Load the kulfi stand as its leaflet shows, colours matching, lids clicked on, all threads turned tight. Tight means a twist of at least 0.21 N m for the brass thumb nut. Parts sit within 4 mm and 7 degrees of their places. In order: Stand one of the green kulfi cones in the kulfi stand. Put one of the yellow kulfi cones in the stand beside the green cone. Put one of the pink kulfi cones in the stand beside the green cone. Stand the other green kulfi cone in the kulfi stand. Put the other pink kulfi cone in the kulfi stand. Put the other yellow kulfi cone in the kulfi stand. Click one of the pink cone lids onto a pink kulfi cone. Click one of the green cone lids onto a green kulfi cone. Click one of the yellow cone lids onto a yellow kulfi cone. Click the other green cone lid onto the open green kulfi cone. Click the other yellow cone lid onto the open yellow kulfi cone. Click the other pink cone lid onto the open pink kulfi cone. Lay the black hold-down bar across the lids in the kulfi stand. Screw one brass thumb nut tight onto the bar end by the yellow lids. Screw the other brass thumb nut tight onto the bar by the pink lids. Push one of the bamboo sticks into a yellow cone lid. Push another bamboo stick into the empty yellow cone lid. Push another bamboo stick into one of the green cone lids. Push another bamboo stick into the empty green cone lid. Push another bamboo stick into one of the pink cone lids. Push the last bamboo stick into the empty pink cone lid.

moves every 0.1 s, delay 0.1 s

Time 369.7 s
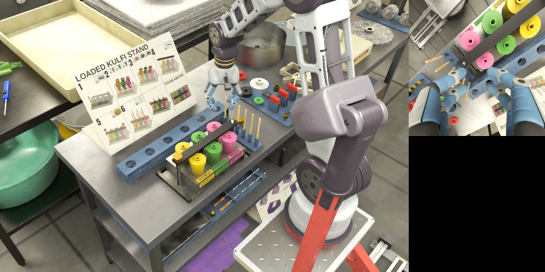C545 R518700489499600500405499468037t519474647i518527647m482527647r482473647e554577427

R528497537501450500500
R528500537500450500500
R528506536501450500500
R527515533501455500500
R523529529501469500500
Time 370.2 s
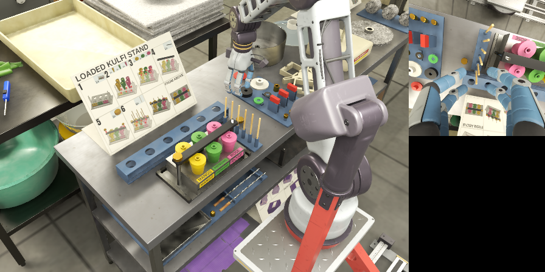C545 R533701508499600500466500406037t519474647i518527647m482527647r482473647e559582439

R517541523500483499500
R511551514
R506555506
R502555501
R500549500
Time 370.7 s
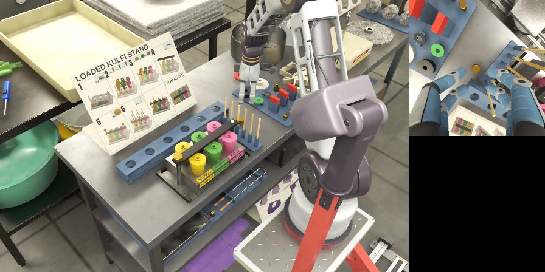C545 R539724516500600499487499401037t519474647i518527647m482527647r482473647e557595457

R499536499501500500500
R500522499
R500510500
hold
hold
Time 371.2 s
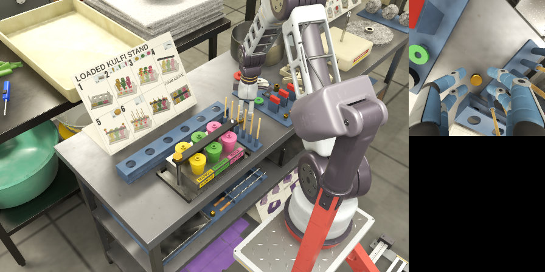C545 R539738516500600500487500401037t519474647i518527647m482527647r482473647e555601462

hold
hold
R500500500
R500501500
R500502500
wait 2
R500507500
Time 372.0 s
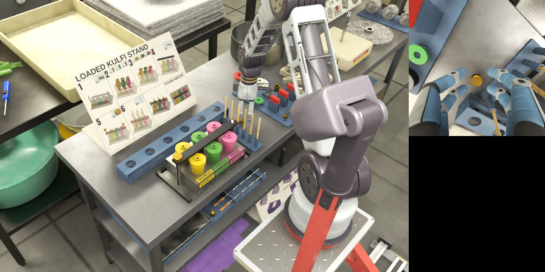C545 R539739516500600500487500401037t519474647i518527647m482527647r482473647e555601462

R500515501
R500519501
R501517500t500502500i500498500m500497500r500502500
R500512500t500505500i500494500m500494500r500505500
R500507500r500505500
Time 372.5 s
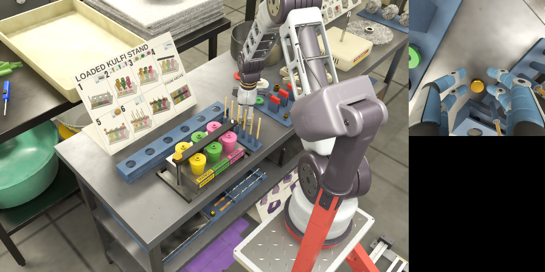C545 R539746517500600500487500401035t519475647i518526647m482526647r482474647e554606467

Rt500505500i500495500m500495500r500505500
Rt500504499i500494498m500494498r500506498
Rt500508498i500488496m500487496r500512496
Rt499500500i500499500m500498500r500502500
Rt500498501i500503501m500499500
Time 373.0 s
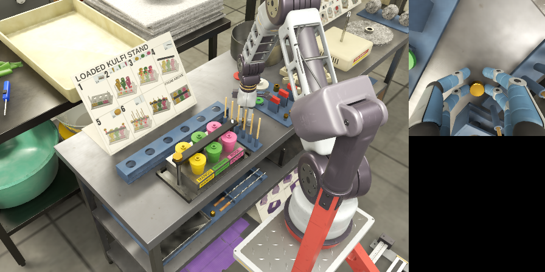C545 R539747517500600500487500401014t519484645i518514645m482520646r482479646e554606467

hold
R500498500i500503501r500503500
R500490500m500498499
R500480500500498500500r500504499
R500464500500496500500m500497499
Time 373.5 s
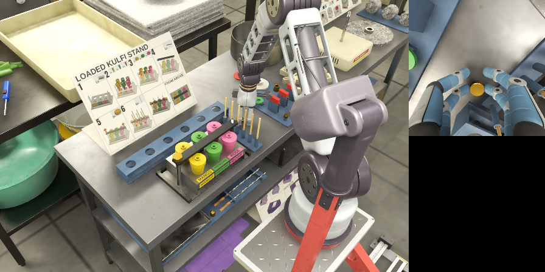C545 R539744517500600500487500401023t519480647i518519647m482521647r482479647e554603465

R500453500500494500500r500504499
R499444499500492500500m500496499r500504499
R498443496500492500500
R494445489500492500500
R491449479499492500500
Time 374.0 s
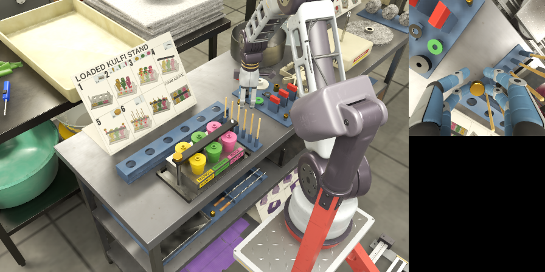C545 R539718515500600501499501400023t519480647i518520647m482521647r482479647e558588449

R485459467499492500500m500495499r500505498
R482470457500492500500
R478483451500492500500
R478491450499492500500m500494499
R481497457499493500500
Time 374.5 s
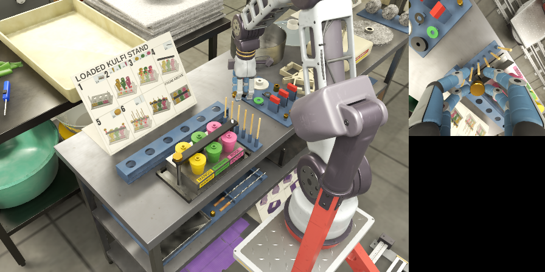C545 R530702495500600501514501401023t519480647i518520647m482521647r482480647e558577428

R485500466499494500500
R491507480m500494498
R496512491499498501500
R500510498m500494498r500505499
R500503500500499500500m500494498
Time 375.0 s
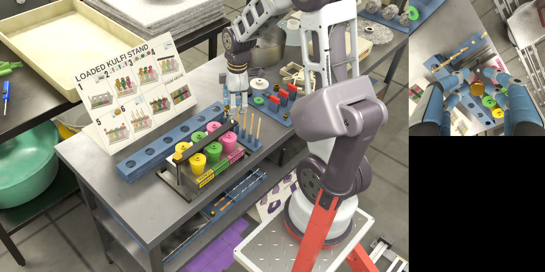C545 R525705483500600500522500402023t519480647i518520647m482520647r482479647e556575425

Rr500506499
Rm500494498r500507498
hold
R504502500
R510507500
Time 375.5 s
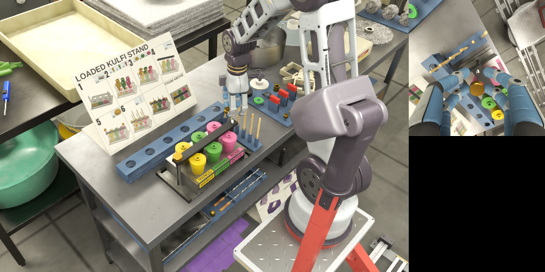C545 R525705483500600500522500403023t519480647i518520647m482520647r482479647e556576425

R512511500m500493498r500507498
R508513500
R504512500
R501510500m500493497r500508497
R500509500
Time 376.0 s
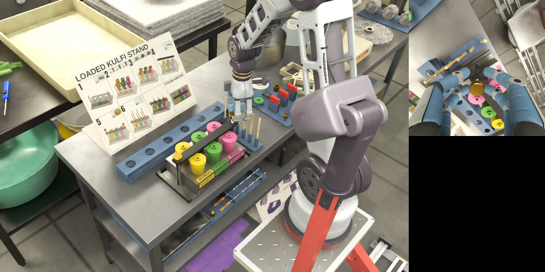C545 R529711483500600500522500403023t519480647i518520647m482520647r482480647e556577428

R500511500
R500510500
Rr500508498
hold
hold
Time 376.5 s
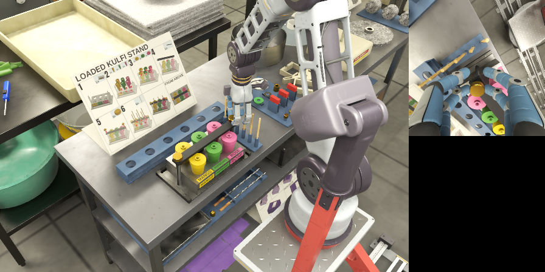C545 R529715483500600500522500403023t519480647i518520647m482520646r482480646e555578431

R501501496500523500500m500492498
R500501493500546500500
R499500492500556500500m500492499
R497500492499557500500
R495501493499557500500
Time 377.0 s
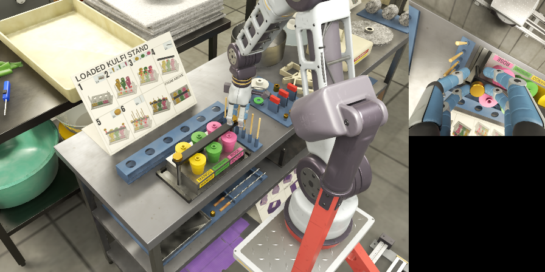C545 R529714480500600500452500412023t519480647i518520647m482520647r482480646e555577429

R494501494499557499500
R493501496500557499500
R492501497500558500500
R492501499500558500500
R492501501500557500500m500491497
